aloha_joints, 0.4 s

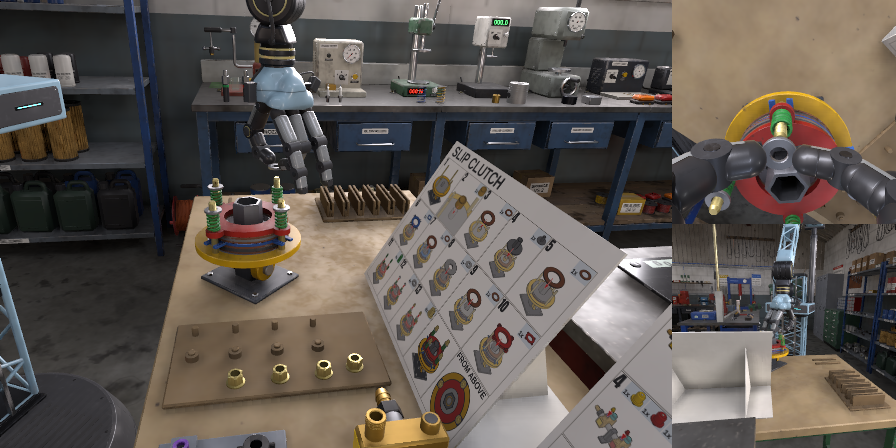R joints -29 35 -14 107 13 40 35, 663 201 1043, -1 0 -100, 89 -45 -1, 18, tips 0 -25 158, 30 95 177, 0 16 160, -30 95 176. Torso joints 622. Base. Camera 990 -571 1308, -24 88 -41, 96 28 4
[-0.509, 0.606, -0.245, 1.870, 0.222, 0.700, 0.604, 0.12, 0.000, -0.025, 0.158, 0.030, 0.095, 0.177, 0.000, 0.016, 0.160, -0.030, 0.095, 0.176, 0.622, 0.000, 0.000, 0.000]

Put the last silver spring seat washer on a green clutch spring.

[-0.500, 0.638, -0.234, 1.870, 0.232, 0.667, 0.595, 0.02, 0.000, -0.021, 0.156, 0.030, 0.095, 0.177, 0.000, 0.011, 0.157, -0.030, 0.095, 0.176, 0.622, 0.000, 0.000, 0.000]
